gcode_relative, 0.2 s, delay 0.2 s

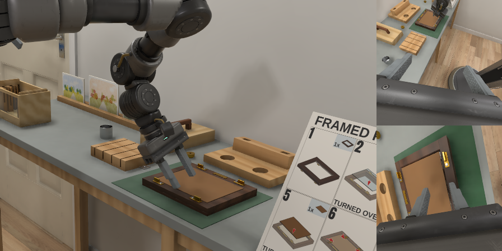R 491 -429 51, 14 -50 -85, -87 36 -35, 42. L 507 126 302, -7 -81 -58, -98 15 -9, 110. Camera -574 -896 525, 88 38 -29, 41 -91 4

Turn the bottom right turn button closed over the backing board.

T1 G91 G1 X-15.2 Y-20.9 Z-6.6 A12.0 B3.6 C2.1 S18.2
